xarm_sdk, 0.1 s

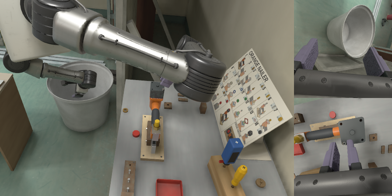R 422 -213 283, -31 19 -93, 50 87 0, 19. L 161 236 -11, -25 65 -72, 38 75 54, 94. Base. Camera -54 -832 891, 40 62 -67, 88 -48 8
right.set_servo_cartesian([422.5, -212.7, 282.6, 179.7, -21.5, 150.1])
right.set_gripper_position(172)
left.set_servo_cartesian([161.3, 236.1, -10.8, 143.1, -25.3, 171.2])
left.set_gripper_position(850)
base.move(0.0, 0.0, 0.0)

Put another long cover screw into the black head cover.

right.set_servo_cartesian([422.3, -213.1, 282.4, 179.8, -21.4, 150.0])
left.set_servo_cartesian([161.3, 235.8, -10.9, 143.1, -25.3, 171.2])
base.move(0.0, 0.0, -2.7)
